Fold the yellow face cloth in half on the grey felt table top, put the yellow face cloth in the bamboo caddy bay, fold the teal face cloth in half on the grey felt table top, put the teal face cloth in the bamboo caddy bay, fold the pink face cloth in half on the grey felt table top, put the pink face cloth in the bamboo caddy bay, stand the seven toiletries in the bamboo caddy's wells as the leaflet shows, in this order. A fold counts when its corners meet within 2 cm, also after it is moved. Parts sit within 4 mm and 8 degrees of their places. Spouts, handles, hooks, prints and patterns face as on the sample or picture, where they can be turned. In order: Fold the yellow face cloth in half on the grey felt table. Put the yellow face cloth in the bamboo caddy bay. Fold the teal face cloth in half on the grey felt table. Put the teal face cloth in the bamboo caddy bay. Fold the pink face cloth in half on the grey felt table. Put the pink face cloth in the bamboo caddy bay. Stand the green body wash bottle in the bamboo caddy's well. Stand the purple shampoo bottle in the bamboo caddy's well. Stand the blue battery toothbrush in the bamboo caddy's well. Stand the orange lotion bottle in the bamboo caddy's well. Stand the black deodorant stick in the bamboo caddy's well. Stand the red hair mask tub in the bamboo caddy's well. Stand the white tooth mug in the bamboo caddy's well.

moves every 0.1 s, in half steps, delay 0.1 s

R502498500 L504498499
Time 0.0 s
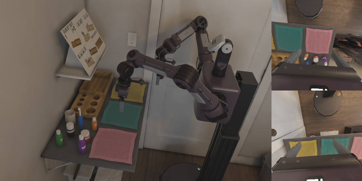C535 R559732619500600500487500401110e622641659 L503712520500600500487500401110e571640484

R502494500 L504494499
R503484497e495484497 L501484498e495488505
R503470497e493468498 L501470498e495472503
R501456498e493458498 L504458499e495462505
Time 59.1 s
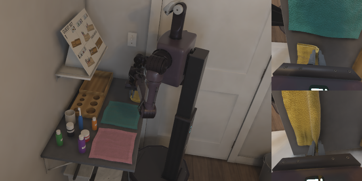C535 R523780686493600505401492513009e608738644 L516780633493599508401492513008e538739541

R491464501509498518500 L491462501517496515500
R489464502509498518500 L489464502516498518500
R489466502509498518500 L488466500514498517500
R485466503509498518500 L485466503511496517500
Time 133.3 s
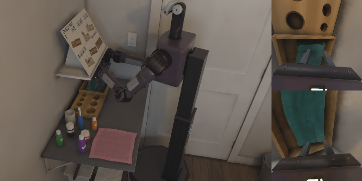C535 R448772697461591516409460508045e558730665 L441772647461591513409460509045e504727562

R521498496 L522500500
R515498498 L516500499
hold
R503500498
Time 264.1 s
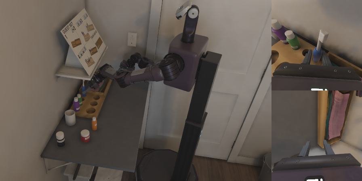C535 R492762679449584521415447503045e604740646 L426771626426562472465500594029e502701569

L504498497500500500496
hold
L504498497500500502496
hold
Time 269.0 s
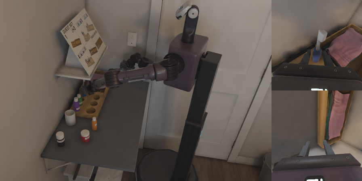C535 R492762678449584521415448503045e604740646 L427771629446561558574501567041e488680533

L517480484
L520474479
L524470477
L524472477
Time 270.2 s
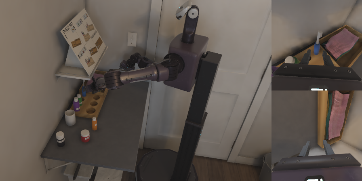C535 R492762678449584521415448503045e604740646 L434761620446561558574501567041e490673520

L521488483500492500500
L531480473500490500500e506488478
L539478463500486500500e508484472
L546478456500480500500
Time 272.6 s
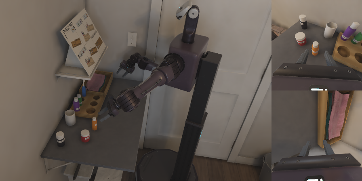C535 R492762678449584521415448503045e604740645 L466768552424562479474500597055e510682489

hold
hold
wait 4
L504500501
hold
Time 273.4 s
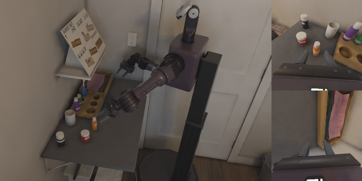C535 R492762678449584521415448503045e604740645 L466768552424562479474500596055e510682489

hold
hold
L500502498
L495506497
L491508496
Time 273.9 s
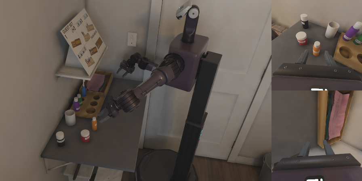C535 R492762678449584521415448503045e604740645 L465769551424562479473500596055e509682489

L489510494500498502500
L484514493
L480516494
L478518494
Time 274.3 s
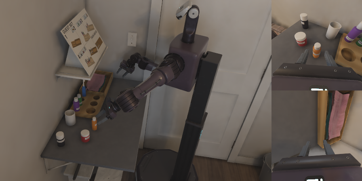C535 R492762678449584521415448503045e604740646 L460772550424561478472500596055e508683491

L480518494
L485514495
L487510497
L491506496
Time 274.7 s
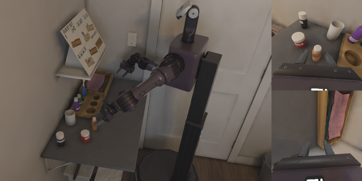C535 R492762678449584521415448503045e604740645 L456776549424561478473500596055e508684492

L495504497
hold
L502500500
L502500502500500500496
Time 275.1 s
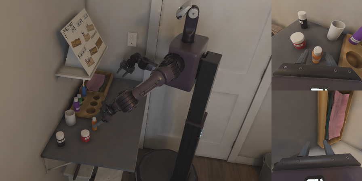C535 R492762678449584521415448503045e604740645 L455777548424561479473500596055e508684492

L502498502
hold
hold
L504498499498500500496
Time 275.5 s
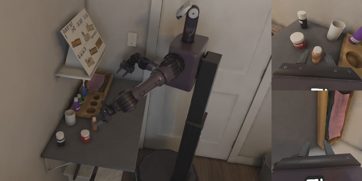C535 R492762678449584521415448503045e604740645 L455777549424562479473500596051e508684492

hold
L502498500500500500496
hold
L504498501500500500496
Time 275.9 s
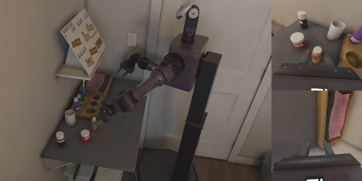C535 R492762678449584521415448503045e604740645 L455777548424562478473500596043e508685492

L504498501
L502498502500500502496
hold
L502498500500500500496
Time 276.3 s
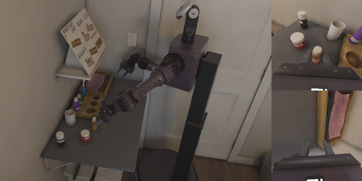C535 R492762678449584521415448503045e604740645 L455777548424561478473500596035e508684492

hold
L504498499500500500496
hold
L504498501500500500496
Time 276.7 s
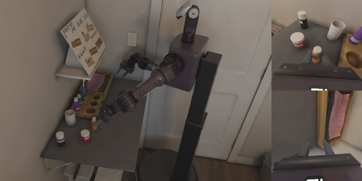C535 R492762678449584521415448503045e604740645 L455777548424561478473500596031e508684492

L502498502
hold
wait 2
L504486501
L503474504500502502500
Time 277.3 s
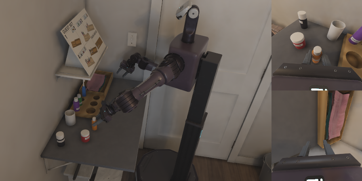C535 R492762678449584521415448503045e604740645 L455776549424562478473500596030e508684491

L504466507
L506462517500504500500
L506464538498506500500
L503468556498508500500
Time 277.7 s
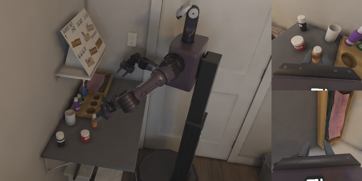C535 R492762678449584521415448503045e604740645 L455769551423561480475500597030e510684490

L502476569500510500500
L500486571500510500500
L498492570500512500500
L498496570500512500500
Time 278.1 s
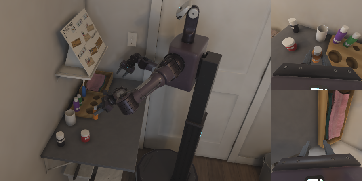C535 R492762678449584521415448503045e604740645 L455765566422561486482500598030e507691496

L498498570500512502500
L496498570500512502500
L494496571500512500500
L494498571500512500500
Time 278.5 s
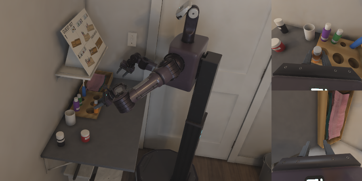C535 R492762678449584521415448503045e604740646 L454765582421561493491500600030e503696505

L492498569502512500500
L489498568500512500500
L487498564500510500500
L483498565500510500500
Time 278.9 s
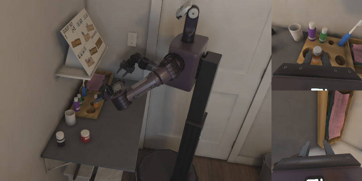C535 R492762678449584521415448503045e604740646 L451765597421561500500500600030e500699515

L475500564500508500500
L467500560500506500500
L458500543
L450502527502504502500
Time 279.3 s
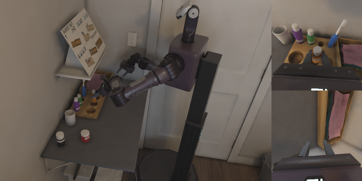C535 R492762678449584521415448503045e604740646 L444765610421561504505501600030e497701526

L444502516
L438500509500500500500
L446500507
L456498505
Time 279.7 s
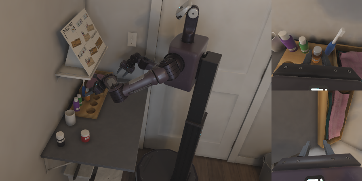C535 R492762678449584521415448503045e604740646 L431766614421561505506500600030e496699531

L470498504
L482498500
L494498499
hold
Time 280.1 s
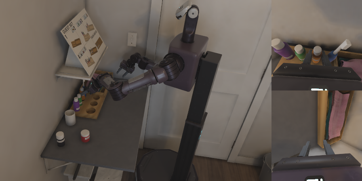C535 R492762678449584521415448503045e604740646 L424767614421561505506500600030e495699533

hold
hold
hold
L502496500
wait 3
L500498498
L500500498
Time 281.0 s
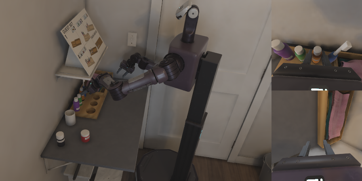C535 R492762678449584521415448503045e604740646 L424767614421561505506500600030e495699533

L500502500
L502502500
L502502500
L502504500
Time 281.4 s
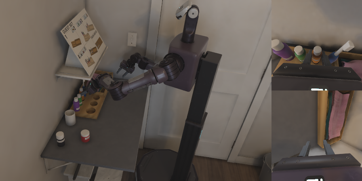C535 R492762678449584521415448503045e604740646 L424768614421561505506500600030e495699533

L504504501
L504504499
L502504500
L502506500
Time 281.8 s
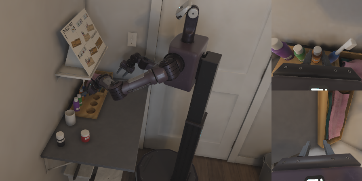C535 R492762678449584521415448503045e604740646 L424769614421561505506500600030e495699534

L502506500
L502506500
L504506499
L504506499
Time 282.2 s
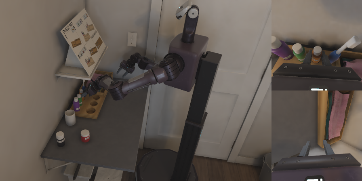C535 R492762678449584521415448503045e604740646 L424771614421561505506500600030e495699534

L502506500
L502508500
L502508500
L502508500
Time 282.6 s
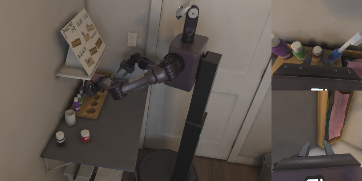C535 R492762678449584521415448503045e604740646 L424773614421561505506500600030e495700535

L504506499
L504504499
hold
L502502500
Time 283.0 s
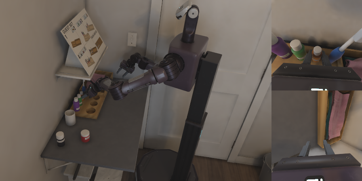C535 R492762678449584521415448503045e604740646 L424774614421561505506500600030e495700536

hold
hold
L502502500500500498500
hold
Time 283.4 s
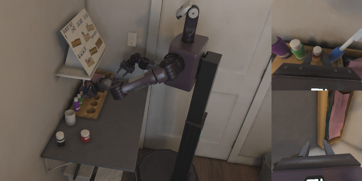C535 R492762678449584521415448503045e604740646 L424775614421561505506500600030e496700536

hold
L502498500500500500500
hold
hold
hold
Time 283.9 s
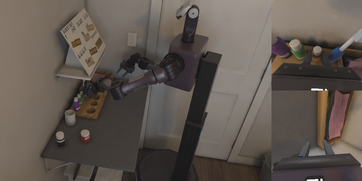C535 R491762678449584521415448503045e604740646 L424775614421562505506500600030e496700536

L502498500500500500510
L502498500500500500507
hold
hold
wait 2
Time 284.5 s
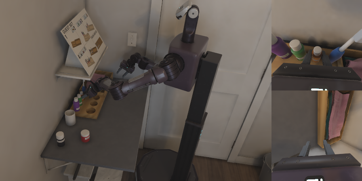C535 R492762678449584521415448503045e604740646 L424775614421562505506500600037e496700536

hold
L508496498
L514492499
L520486498
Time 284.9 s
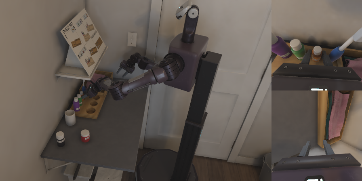C535 R492762678449584521415448503045e604740646 L425774614421562504506500600037e496700535

L526480499
L530474498
L534470497
L533472499
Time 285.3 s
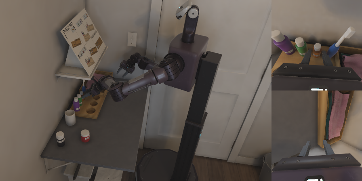C535 R492762678449584521415448503045e604740646 L431769614421562505506500600037e496700531

L526478499
L520482500
L514488499
L508492498
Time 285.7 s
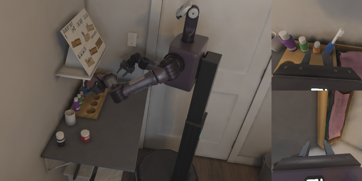C535 R492762678449584521415448503045e604740646 L435765614421562505506500600037e496700529

L504496499
hold
hold
L513494493
L523488483500502500500
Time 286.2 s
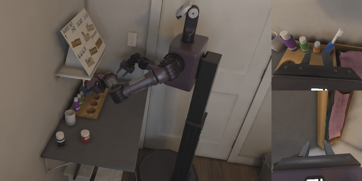C535 R492762678449584521415448503045e604740646 L436765613421562505506500600037e497700528

L535480470500504500500
L541476461500504500500
L543476452500506500500
L540478447500508500504
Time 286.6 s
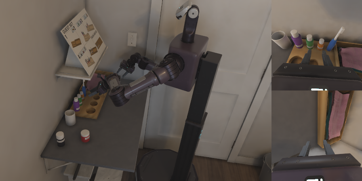C535 R492762678449584521415447503045e604740645 L445760605422562508510500600037e498697517

L529484441500508500500
L514490440500510500511
L505494436498512500500
L502494430500512500518
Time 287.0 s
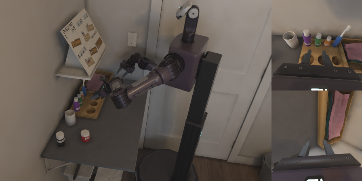C535 R492762678449584521415448503045e604740645 L448758591423562514517500598045e501687502

L503496428500512500500
L503496424500514500506
L498496423500514502500
L496496423500514502507
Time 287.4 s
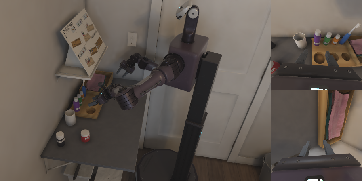C535 R492762678449584521415447503045e604740645 L448757574424562522527500596061e510677487

L496498423500516500500
L494498424500516500500
L495498426500516500500
L493498426500516500500
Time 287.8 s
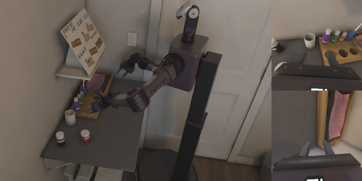C535 R492762678449584521415448503045e604740645 L446757557427562531539500592068e523670477

L489496427500518500500
L487496427500520500500
L485496426500518500500
L483498428500518500500
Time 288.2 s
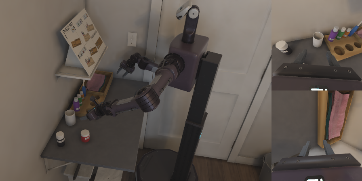C535 R492762678449584521415448503045e604740645 L443757540432562540551500586068e532664472

L482498430500520500500
L482498432500520500500
L479496437500518500500
L477498439500518500500
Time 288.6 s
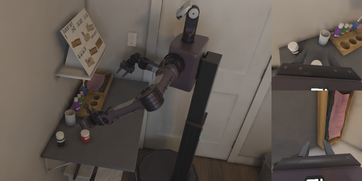C535 R492762678449584521415448503045e604740645 L438756525439562550563500577068e534662471

L473504446500518500500
L463510450500516500500
L454516454500516500500
L447522460498516502500
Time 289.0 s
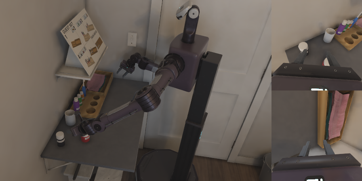C535 R492762678449584521415448503045e604740645 L430759513447562558573499568068e528666473

L450522467498514502500
L458520474500510500500
L470514482500506500500
L481508490498504500500
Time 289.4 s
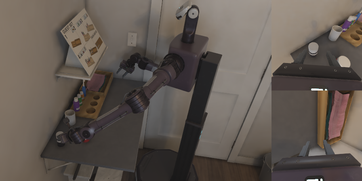C535 R491762678449584521415448503045e604740645 L419764507452561562579499562068e518674480

L493502495
L500498498
L502496500
hold
hold
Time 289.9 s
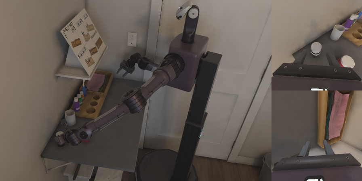C535 R492762678449584521415448503045e604740645 L418765506452562562579500561068e517676481

hold
L501500504
L497502507
L494506511
L491510514502500502500
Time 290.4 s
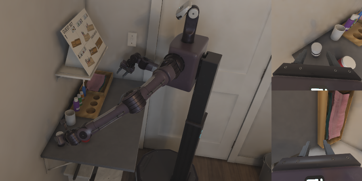C535 R492762678449584521415448503045e604740645 L417766508452562562579500561068e516677482

L489512517
L490514519500500500500
L488514521
L488514521
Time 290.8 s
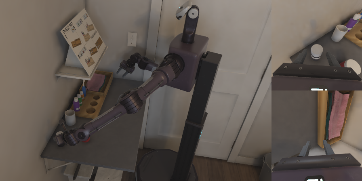C535 R491762678449584521415448503045e604740645 L414769512452561563579500561068e512681486

L491512516
L493510514
L496506511
L499504506
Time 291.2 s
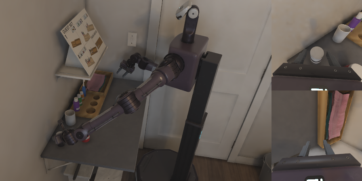C535 R491762678449584521415448503045e604740645 L411772514452561563579500561068e510684489

hold
hold
L502496500500500500496
hold
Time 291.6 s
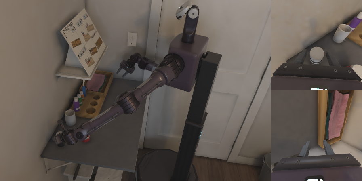C535 R492762678449584521415448503045e604740645 L411773515452561563579500561068e510684490

hold
hold
L504496501500500500496
hold
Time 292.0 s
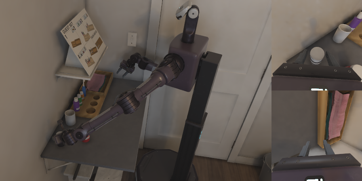C535 R492762678449584521415448503045e604740645 L411773515452561563579499561061e510684490

L504498501498500500496
hold
L502496502500500502496
hold
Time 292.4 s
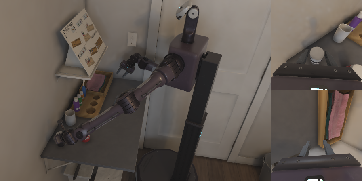C535 R492762678449584521415448503045e604740645 L411773515452561563579500561053e510684490

L504496501500500500496
hold
L502498502500500500496
hold
